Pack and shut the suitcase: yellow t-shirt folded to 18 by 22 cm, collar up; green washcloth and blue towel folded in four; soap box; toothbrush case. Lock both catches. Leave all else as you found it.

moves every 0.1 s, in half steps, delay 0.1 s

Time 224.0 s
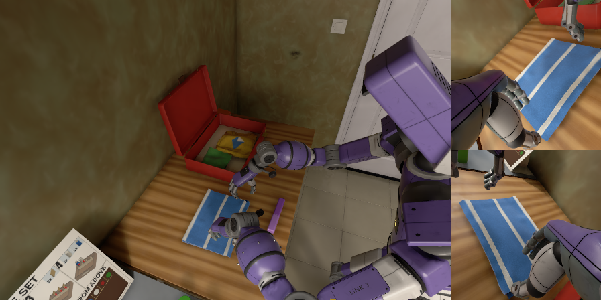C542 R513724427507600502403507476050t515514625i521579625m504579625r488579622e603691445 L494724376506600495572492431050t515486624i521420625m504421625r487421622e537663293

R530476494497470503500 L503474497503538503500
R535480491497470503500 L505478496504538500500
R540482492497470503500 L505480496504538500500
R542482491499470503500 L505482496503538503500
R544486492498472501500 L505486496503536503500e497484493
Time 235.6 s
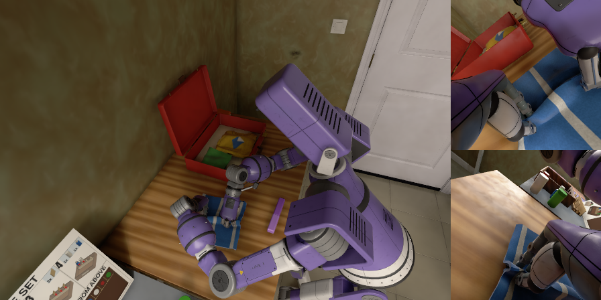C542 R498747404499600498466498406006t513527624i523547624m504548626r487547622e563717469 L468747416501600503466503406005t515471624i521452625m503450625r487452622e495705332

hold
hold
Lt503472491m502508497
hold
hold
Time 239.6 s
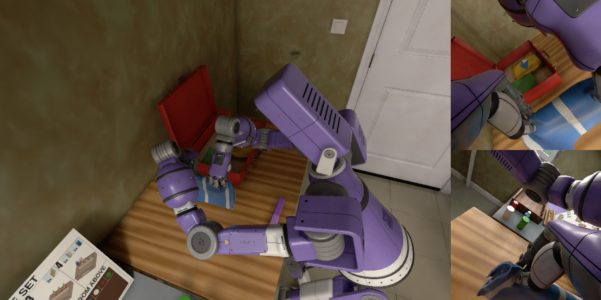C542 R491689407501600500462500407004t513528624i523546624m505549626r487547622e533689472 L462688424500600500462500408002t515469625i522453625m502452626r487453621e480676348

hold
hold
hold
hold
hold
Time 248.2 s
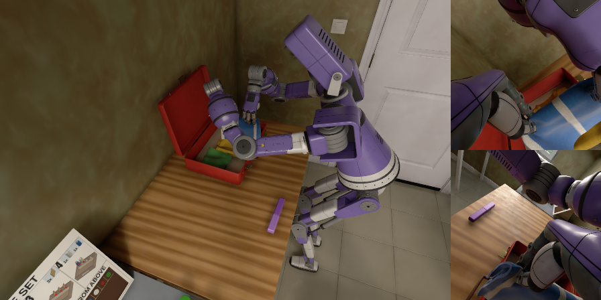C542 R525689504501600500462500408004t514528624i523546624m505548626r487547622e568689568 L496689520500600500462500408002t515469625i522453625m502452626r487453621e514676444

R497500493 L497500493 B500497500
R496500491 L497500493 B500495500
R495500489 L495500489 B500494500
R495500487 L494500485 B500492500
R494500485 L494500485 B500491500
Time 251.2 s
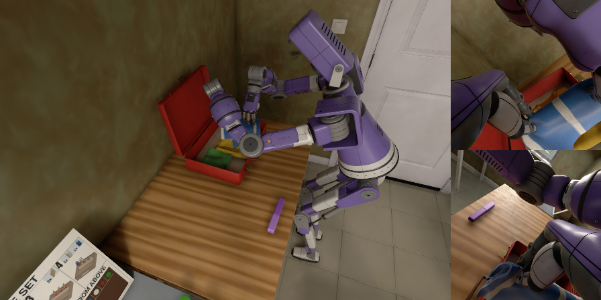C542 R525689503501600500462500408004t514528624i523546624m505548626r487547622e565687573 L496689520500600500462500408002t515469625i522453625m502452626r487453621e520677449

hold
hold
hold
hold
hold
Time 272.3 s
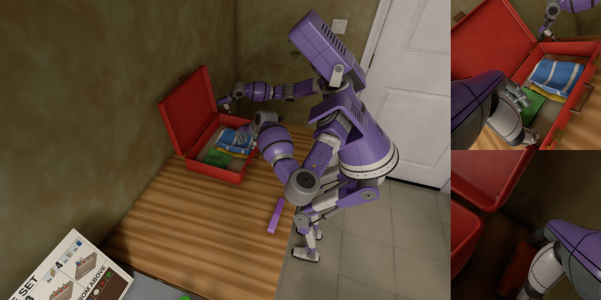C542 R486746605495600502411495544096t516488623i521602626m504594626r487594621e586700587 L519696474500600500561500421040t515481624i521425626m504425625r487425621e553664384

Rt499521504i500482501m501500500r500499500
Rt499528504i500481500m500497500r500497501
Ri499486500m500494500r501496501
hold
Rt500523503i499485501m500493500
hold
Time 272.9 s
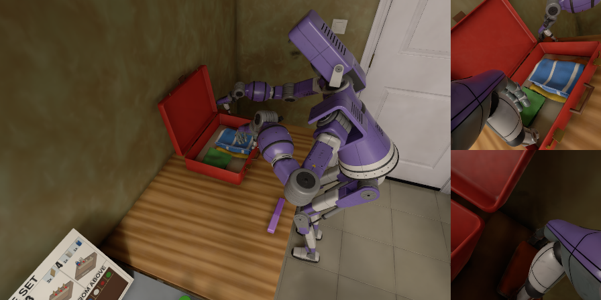C542 R487746605495600502411495544089t515492624i521596625m504596625r488596621e586700587 L519696474500600500561500421040t515481624i521425626m504425625r487425621e553664384

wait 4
R502480499e504492509 L500506480501498502500t500504500i500496500m500496500r500496500
R504458498e507486517 L501512462503494501500t500507500i500493500m500493500r500492500
R507442497503502501500 L503514451503494501500
R511442495502500499500 L504516448503494503500t500504500
R512442493500494500500 L502518447505492502500
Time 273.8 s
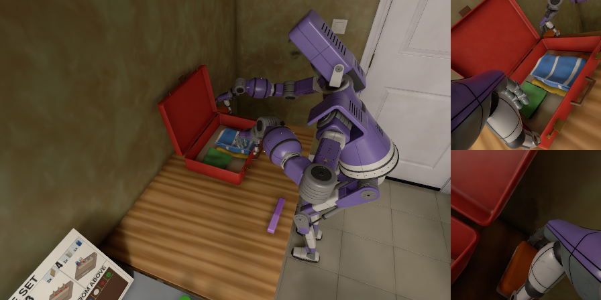C542 R488736605495600503411494545089t515492624i521596625m504596625r488596622e587698590 L519699465498600502564503423054t515487624i521419626m504419626r487418621e566649377

R516438491500488500500 L504520444506490500500
R524434485500484500500 L504520438506488500500
R530432479500480500500 L507522434506488500500e567438500
R536436472499478498500 L506524432508488499500
R538444467499476498500 L508524436508488499500
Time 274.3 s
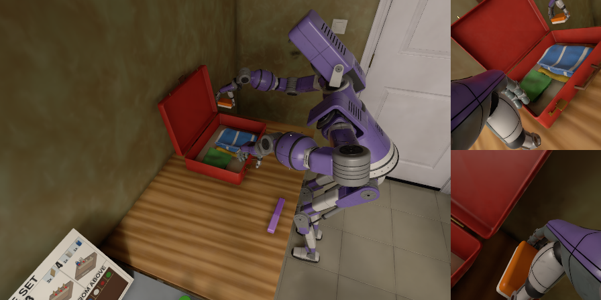C542 R494720600495600503405494531089t515492624i521596625m504596625r488596622e592695596 L521704450498600508571507430054t515488624i521419626m504418626r487417621e583630376

R537460460499474498500 L511522443506488500500
R535478455497472499500 L514522451506488500500
R532490447497468499500 L515520459504488500500
R529494436500466500500t498523503i500485501 L516520461504490500500
R527494421500464500500 L517518464504490498500
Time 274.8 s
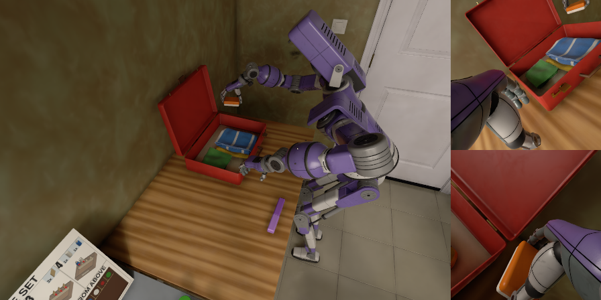C542 R504714585494600501400494502089t515492624i521596625m504596625r488596622e598695599 L525710437497599514578511439054t515488624i521419626m504418626r487417621e592624378

R526496408499462498500e506502500 L517518464504490498500
R523496401499462498500 L519516468504490498500
R519494396499462498500 L519516468504490498500
R516498389499460498500 L520518470506490498500
R513496388500462500500 L519518473506490500500
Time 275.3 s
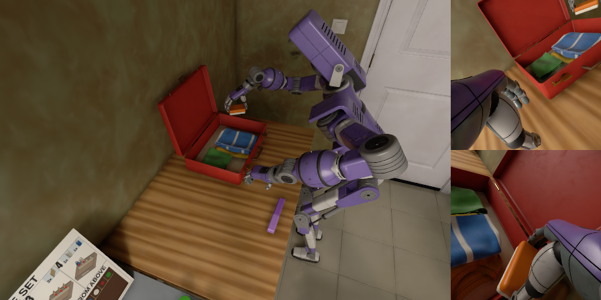C542 R509713562495600500404495472089t515492624i521596625m504596625r488596622e596697597 L529714430496598517583512446054t515488624i521419626m504418626r487417621e602627376

R509498392498462501500 L520518476504490500500
R506498396497462499500 L521520478504490498500
R501500406499466498500t500523503r500496500 L522520480504492498500
R499500411500468500500 L520522481502494499500
R497502412500468500500 L520522481502494499500
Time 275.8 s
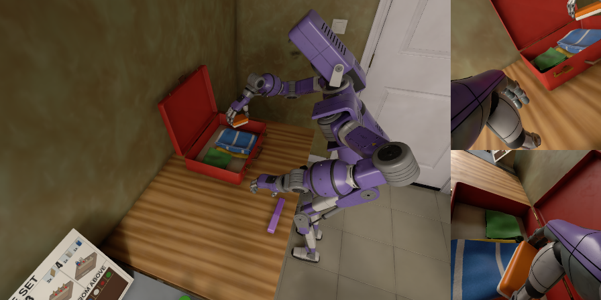C542 R510713536496600498418495443089t515492624i521596625m504596625r487596621e586699589 L534720424495598520587514453054t515488624i521419626m504418626r487417621e611633376

R496504419500472500500 L518522481502494499500
R496506419500472500500 L519524483
R497506425498474501500 L519524483500496500500
R494506429498476501500 L518522486500496500500
R492508434500478500500 L517520489500496500500
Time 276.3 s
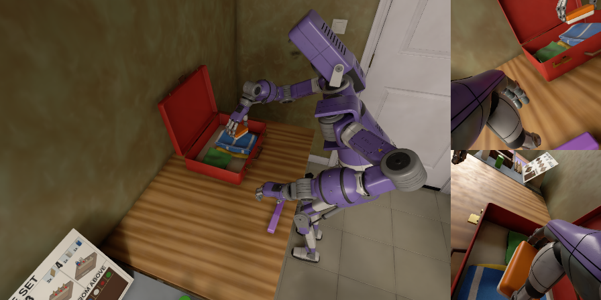C542 R509714516496600497434495425089t515492624i521596625m504596625r487596621e577699579 L539726420494598521589514457054t515488624i521419626m504418626r487417621e618639376

R492508434500478500500 L517522489500496500500
R492508436500478500500 L517522489
R490508441500480500500 L514520492500498500500
R489508444500480500500 L514520492501496497500
R490508446498482501500 L514520492
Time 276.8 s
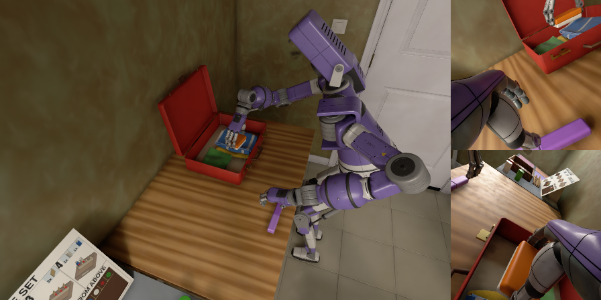C542 R507717500497600496450496414089t515492624i521596625m504596625r487596621e570698568 L543731418494597521591514460054t515488624i521419626m504418626r487417621e623643377

R490508450498484501500t501522503r500495501 L515518494500498500500
R493504468500490500500 L509510496
L504504498
hold
hold
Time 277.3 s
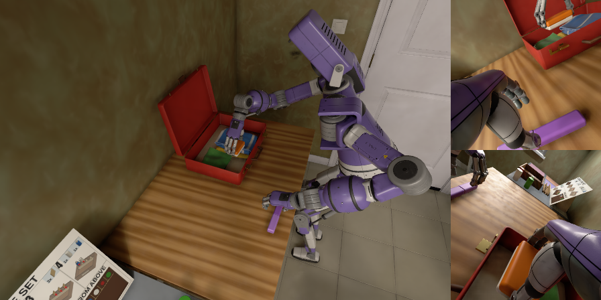C542 R506718493498600496457495410089t516492624i521596625m504596625r487596622e567697563 L545733417494597521591514461054t515488624i521419626m504418626r487417621e625646377

R500500500
hold
R501502497
R501512491500498500500
R500526480
R502538473500496500500t499522503r500497500
R504544472498496501500
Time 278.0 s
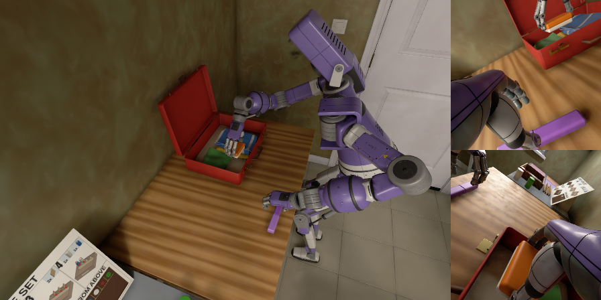C542 R506722489498600496458495409089t516492624i521596625m504596625r487596622e567699560 L545733417494597521591514461054t515488624i521419626m504418626r487417621e625646377

R502552480498496501500
R500556489500496500500
R500554496
R499552498
R500548500
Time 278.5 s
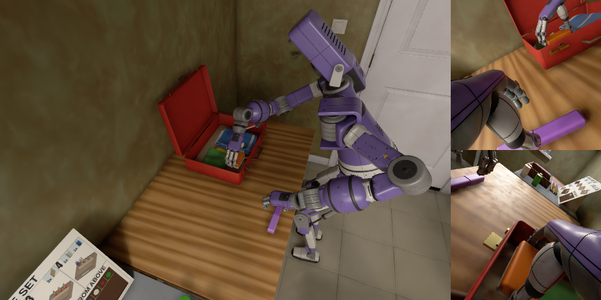C542 R506735486498600495460495408089t516492624i521596625m504596625r487596622e570704557 L545733417494597521591514461054t515488624i521419626m504418626r487417621e625646377

R500540500
R500522500t498522503r501496501
hold
R500500500
hold
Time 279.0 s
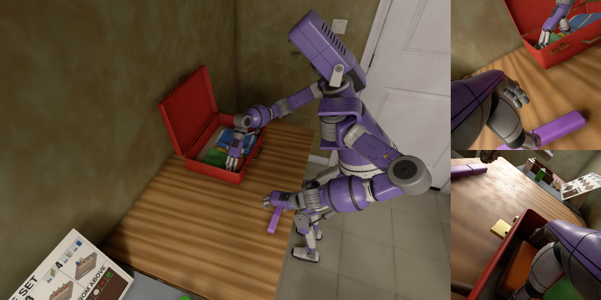C542 R506742486498600495460495408089t515492624i521596625m504596625r488596622e572706556 L545733417494597521591514461054t515488624i521419626m504418626r487417621e625646377

Rr500497500
R501504502
R501508502
R501512502
R500512500
R500510500
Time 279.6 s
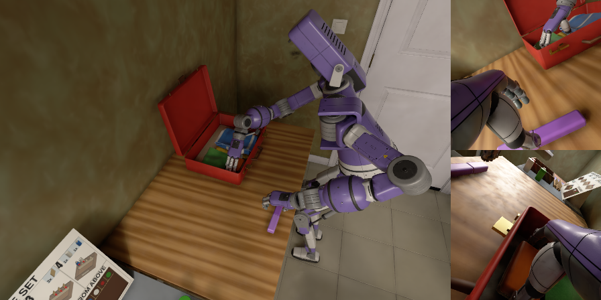C542 R506744487498600495460495408089t515492624i521596625m504596625r487596622e572706556 L545733417494597521591514461054t515488624i521419626m504418626r487417621e625646377

hold
hold
R500502500498500501500t500512502i500492501m500496500r500498500
Rt500501500i500499500m500499500r500499500
Rt500499500i500501500m500501500r500501500
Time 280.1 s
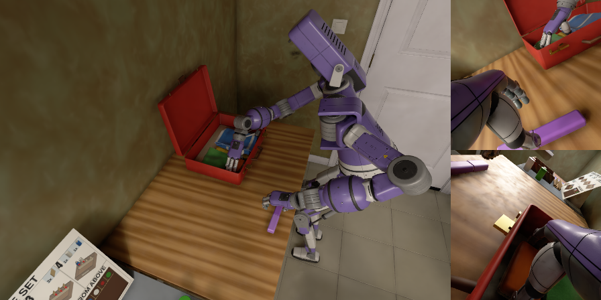C542 R506745487497600495460494408091t515490623i521597625m504597625r487596621e573707556 L545733417494597521591514461054t515488624i521419626m504418626r487417621e625646377

Rt500499500i500502500m500502500r500502500
Rt500499500i500502500m500503500r500503500
Rt500499500i500502500m500503500r500503500
Rt500498500i500504501m500505500r500506500
Ri500502501
Rt501501500i500502500m500503500
Rt501502501i500501500
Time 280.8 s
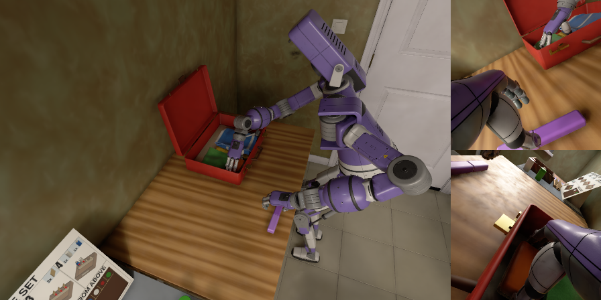C542 R506745487498600495460494408096t515486622i521604625m504603625r487604622e573707556 L545733417494597521591514461054t515488624i521419626m504418626r487417621e625646377

hold
hold
Rt501503501
Rt500505502i500498501m500499500r500496500
Rt500509503i500495502m500498500r500495500
hold
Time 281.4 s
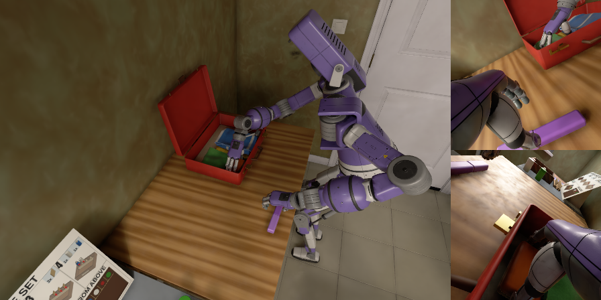C542 R506744487498600495460494408096t515487623i521604625m504602625r487600622e573707556 L545733417494597521591514461054t515488624i521419626m504418626r487417621e625646377

R502492499
R502470499
R500450500i500496501m500499500r500499500
R499440503t500506502i500496501m500497500r500497500
R502440504500502500500t500497499i500505498m500502500r500505500
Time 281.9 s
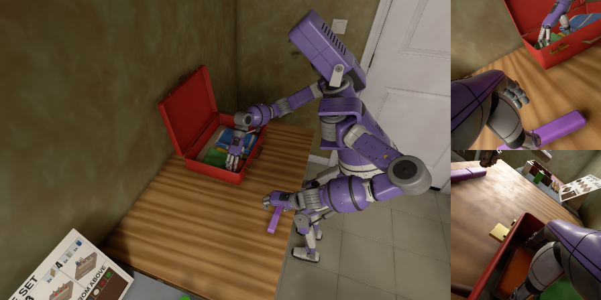C542 R507735487497600495460494408088t515495625i521595627m504600625r487598622e571704558 L545733417494597521591514461054t515488624i521419626m504418626r487417621e625646377

R502438506500506500500
R503432512498512501500e489478520
R507428521498518501500r500502500
R509426531498522501500
R512426538496524502500
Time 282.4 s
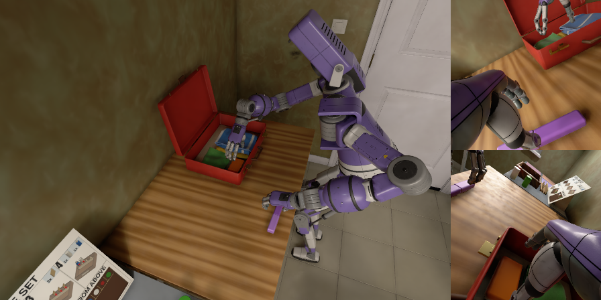C542 R508718491496600494449493414096t515490624i521599626m504603625r487604622e569700563 L545733417494597521591514461054t515488624i521419626m504418626r487417621e625646377

R512432545495526504500
R514440548494528507500
R516446548493530509500
R517450549493530514500
R516450552494532516500
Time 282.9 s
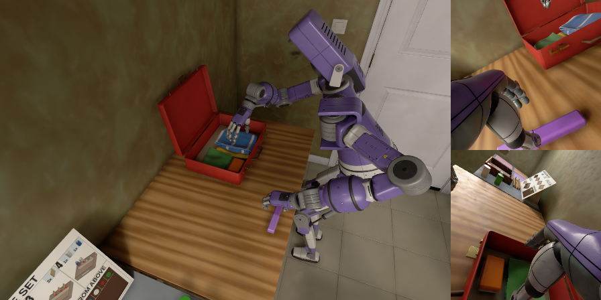C542 R511703503486599490431483430096t515490624i521599626m504603625r487605622e574699573 L545733417494597522591514461054t515488624i521419626m504418626r487417621e625646377

R516452554494532516500
R516456552492532517500
R514460553492532517500
R514460555492532517500
R514464553494532516500
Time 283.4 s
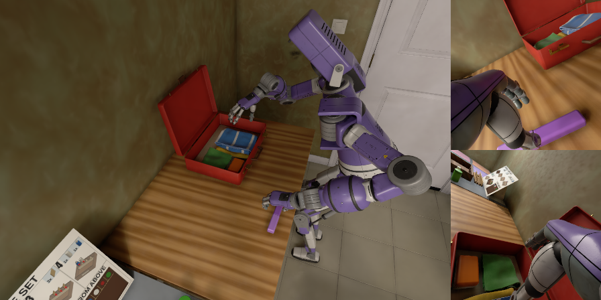C542 R514691517469594490417467454096t515490624i521599626m504603625r487605622e581701581 L545733417494597522591514461054t515488624i521419626m504418626r487417621e625646377

R513470551494530516500
R511474552494528516500
R511476552495528513500
R511482547494526511500
R511484545495526513500
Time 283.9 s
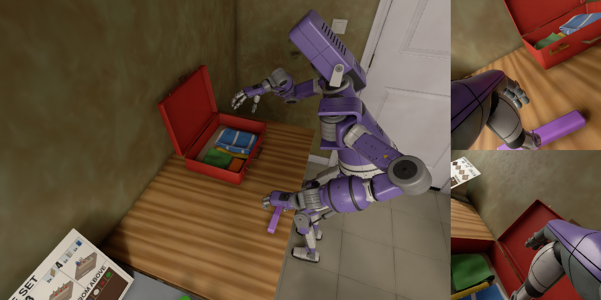C542 R517684530455589494414454479096t515490624i521599626m504603625r487605622e588703586 L545733417494597521591514461054t515488624i521419626m504418626r487417621e625646377

R510490544495524513500
R507492543496522510500
R506494539496520510500
R507496536496518510500
R507498538498518510500
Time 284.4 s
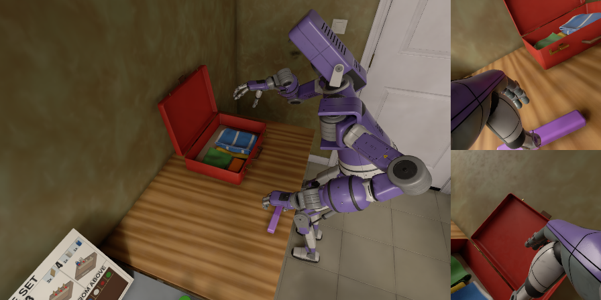C542 R518682541445583499417445497096t515490624i521599626m504603625r487605622e596706588 L545733417494597521591514461054t515488624i521419626m504418626r487417621e625646377

R506500530497516508500
R503500516
hold
hold
hold
L502508499
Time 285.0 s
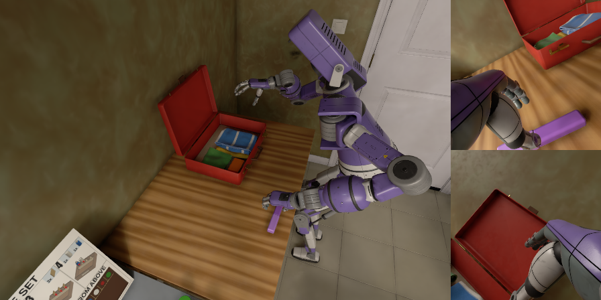C542 R519682545442582502419442504096t515490624i521599626m504603625r487605622e599708589 L545734417494597521591514461054t515488624i521419626m504418626r487417621e625646377

L506516498
L508522499
L510524498500498500500
L508528499
L504530498
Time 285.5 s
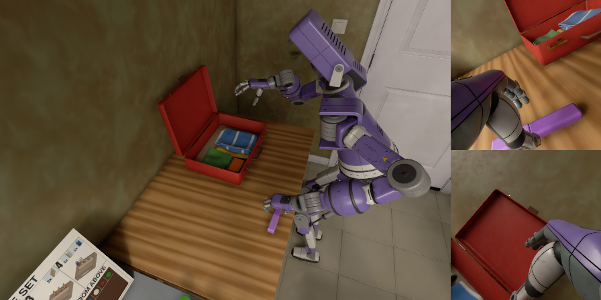C542 R519682545442582502419442504096t515490624i521599626m504603625r487605622e599708589 L547739416494597522591514462054t515488624i521419626m504418626r487417621e626650377

L501530497
L502528499
L502524499
L500520500
L500512500
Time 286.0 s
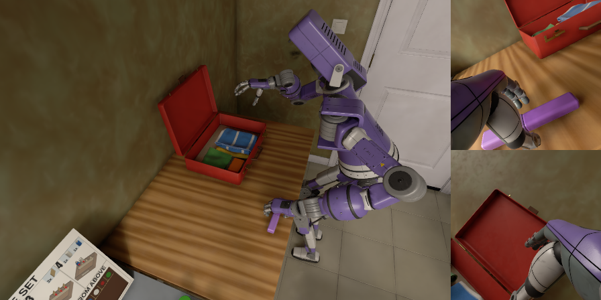C542 R519682545442582502419442504096t515490624i521599626m504603625r487605622e599708589 L547746416494597522591514462054t515488624i521419626m504418626r487417621e625655377

L500504500
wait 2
Lt500496500i500503500m500503500r500503500
Lt500491500i500508500m500509500r500508500
Lt500487500i500512500m500512500r500512500
Lt500489500i500513500m500513500r500512500
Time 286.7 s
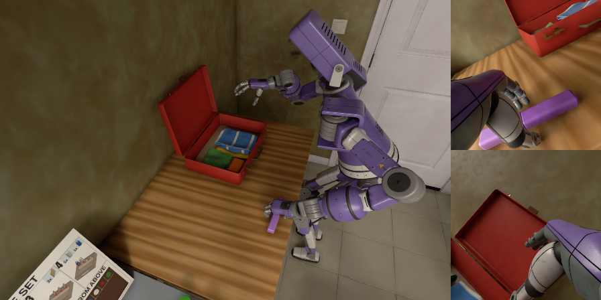C542 R519682545442582502419442504096t515490624i521599626m504603625r487605622e599708589 L547746416494597521591514462039t515480625i521426626m504426626r487425621e625656377

Lt500490500i500513500m500513500r500512500
Lt500490500i500507500m500506500r500511500
Lt500500499i500502499m500501499r500505500
Lt501491497i499504498m500502498r501501500
Lt501483495i499509497m500504498r501503499
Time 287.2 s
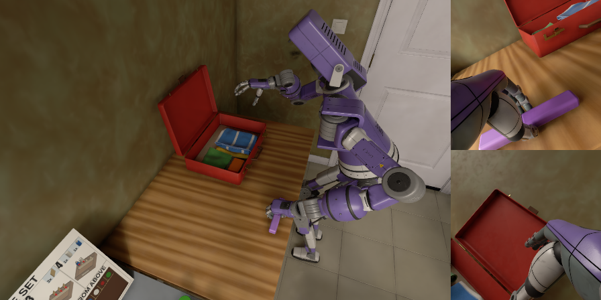C542 R519682545442582502419442504096t515490624i521599626m504603625r487605622e599708589 L547746416494597521591514462026t515476625i521435626m504434626r487436622e624655377

Lt501478494i499511497m500505498
hold
Li500512496m501506498
hold
hold
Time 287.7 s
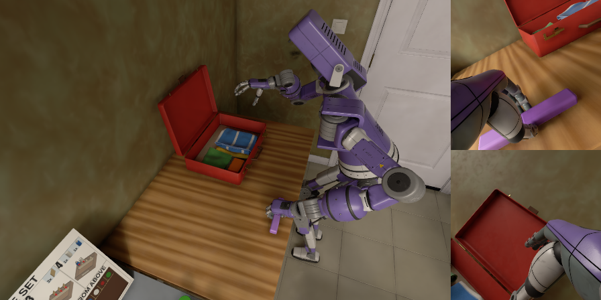C542 R519682545442582502419442504096t515490624i521599626m504603625r487605622e599708589 L547746416494597521591514462023t516474624i521436625m504435625r488436622e624656377

Li499512497
hold
hold
hold
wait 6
L496476502
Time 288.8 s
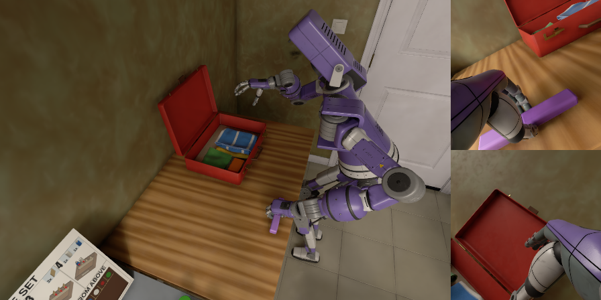C542 R519682545442582502419442504096t515490624i521599626m504603625r487605622e599708589 L547746416494597522591514462023t516474624i521436626m504435625r488436622e625656377

L491452504t499480494r500503499
L485442506500502500500
L480444509500506500500
L473444514500512500500
L465446519502516499500
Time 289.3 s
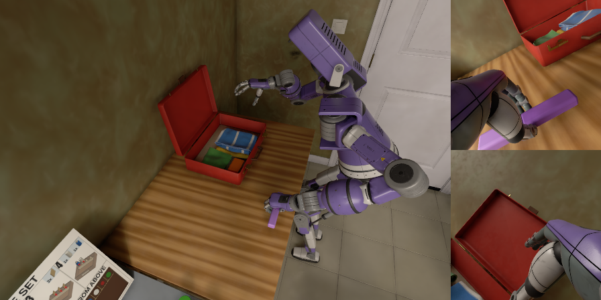C542 R519682545442582502419442504096t515490624i521599626m504603625r487605622e599708589 L544734417494598521590514459023t515474624i521436626m504435625r487436622e622646376

L455444528502520499500
L445444534500522500500
L439446541501522502500
L433452546501524502500
L430460551500526500500
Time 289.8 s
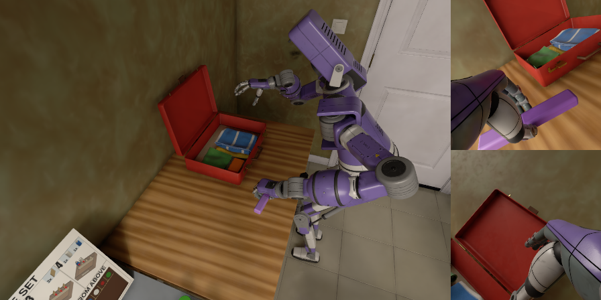C542 R519682545442582502419442504096t515490624i521599626m504603625r487605622e599708589 L531720426499597523581514443023t515474624i521436626m504435625r487436622e608645373

L432472555500528500500
L433478561501530502500
L429482569501534502500
L431486577501534502500m500505499r500504499
L430486586501536502500
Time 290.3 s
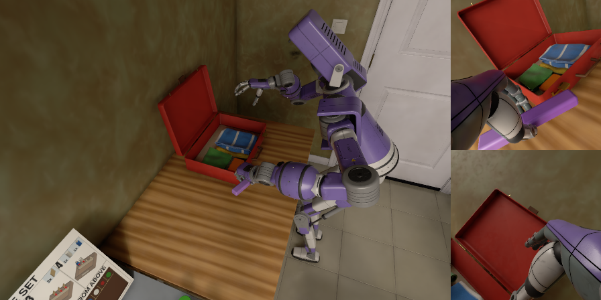C542 R519682545442582502419442504096t515490624i521599626m504603625r487605622e599708589 L513714441505597522563514423023t515474624i521436626m504435625r487436622e580651373

R500500500 L432488590500536500500
L433490593500536500500
L436492595501536502500
L439494593501534502500
L442496590499534503500
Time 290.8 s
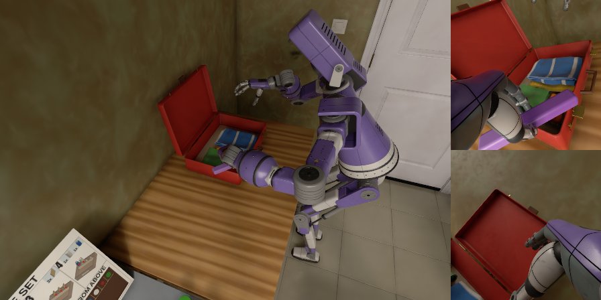C542 R519682545442582502419442504096t515490624i521599626m504603625r487605622e599708589 L496711465512597520535515407023t515474624i521436626m504435626r487436622e549660386

L446500588499532503500
L450508586501528502500e417516592
L452516588500524500500
L455524584500524500500
L462530575501522502500
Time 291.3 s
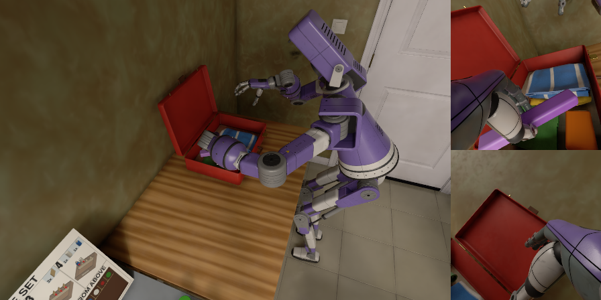C542 R519682545442582502419442504096t515490624i521599626m504603625r487605622e598708589 L482714489517597516507515401023t515474624i521436626m504435626r487436622e528665411

L473536555499520503500
L483536536499516503500
L490542522
L492552512
L496562506e496524521
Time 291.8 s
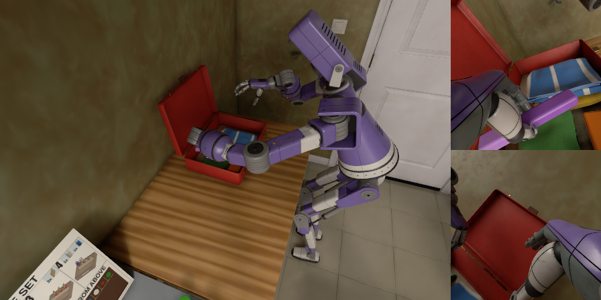C542 R519682545442582502419442504096t515490624i521599626m504603625r487605622e598708589 L477723498518597514495515401023t515474624i521436626m504435626r487436622e522671426

L499564503500500500500
L499542503
hold
hold
L502500499
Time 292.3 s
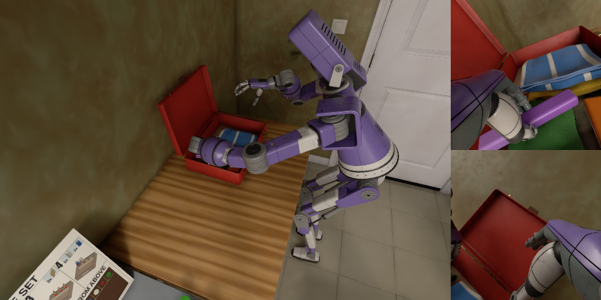C542 R519682545442582502419442504096t515490624i521599626m504603625r487605622e598708589 L477733499518597514495515401023t515474624i521436626m504435626r487436622e522675429

Lt498480494i500511497r501504498
hold
hold
L500510500
L498520501
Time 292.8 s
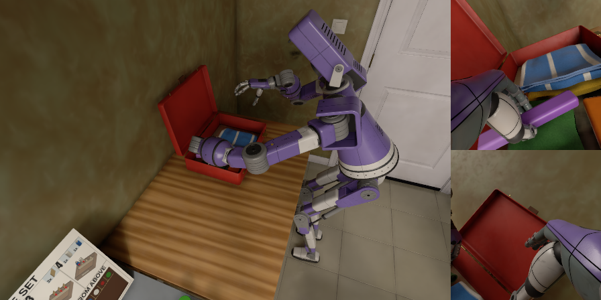C542 R519682545442582502419442504096t515490624i521599626m504603625r487605622e599708589 L477733499518597514495515401023t514474624i521436626m504435626r487436621e523675429

L498526501
L498522501497500499500
L500514500
hold
hold
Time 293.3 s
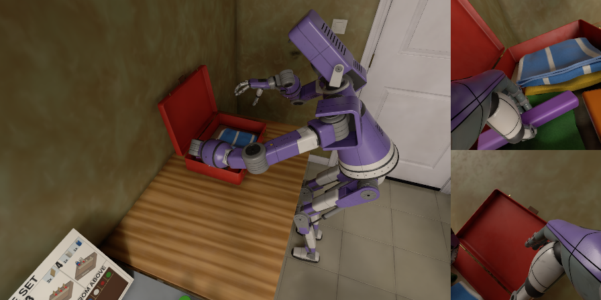C542 R519682545442582502419442504096t515490624i521599626m504603625r487605622e599708589 L477738499518597513495514401023t514474624i521436626m504435626r487436621e523677431

hold
L500502500
L500508500
L500512500503500501500
L500512500
L500512500
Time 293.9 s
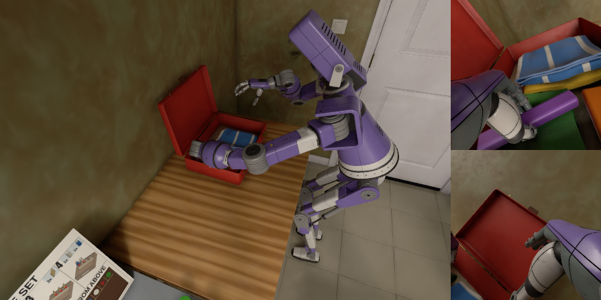C542 R519682545442582502419442504096t515490624i521599626m504603625r487605622e599708589 L477740499518597514495515401023t514474624i521436626m504435626r487436621e523678431

L500500500
hold
hold
hold
L501500502t500480494m500504499r500503499
hold
